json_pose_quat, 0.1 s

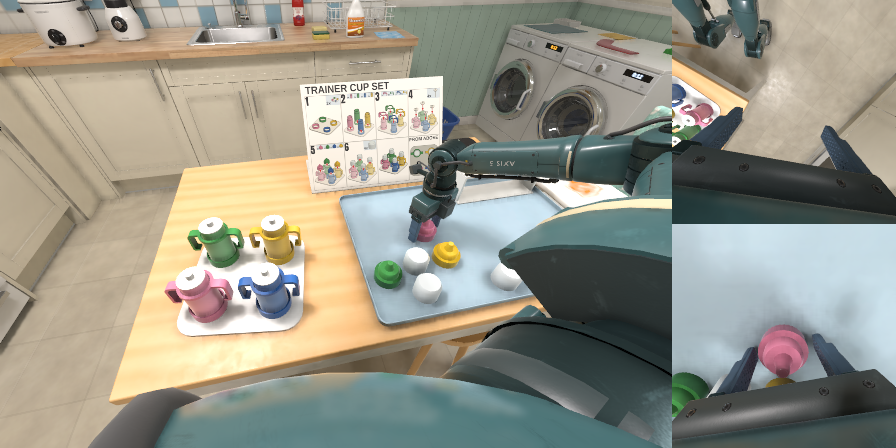R 391 -491 19, 0 1 -100, 10 -100 -1, 77. L 262 361 372, 0 0 -100, 0 100 0, 110. Base. Head -32 45. Camera 98 -43 525, 60 -37 -71, -53 -85 0
{"right": {"position": [0.391, -0.491, 0.019], "rotation": [0.003, -0.999, -0.048, 0.001], "gripper": 0.077}, "left": {"position": [0.262, 0.361, 0.372], "rotation": [0.000, 0.000, 1.000, 0.000], "gripper": 0.110}, "base": [0.000, 0.000, 0.000], "head": [-0.554, 0.787]}

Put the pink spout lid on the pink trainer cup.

{"right": {"gripper": 0.037}}
